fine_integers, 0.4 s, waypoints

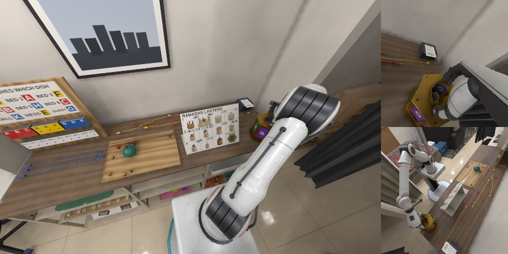R 494 -589 963, 0 0 -100, 81 -59 1, 78, tips 21 16 177, 34 116 178, 9 115 178, -14 61 79, -31 60 72. Base. Head -15 48. Camera 18 133 1597, 65 -17 -74, -26 -97 0
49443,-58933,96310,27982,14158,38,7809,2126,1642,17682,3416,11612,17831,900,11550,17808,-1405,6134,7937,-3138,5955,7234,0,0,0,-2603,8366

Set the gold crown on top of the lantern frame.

49471,-58892,95390,27983,14161,40,6341,2313,4522,17285,3272,10061,17697,877,10192,17552,-1430,6098,7950,-3086,5952,7238,-1,0,0,-2613,8367
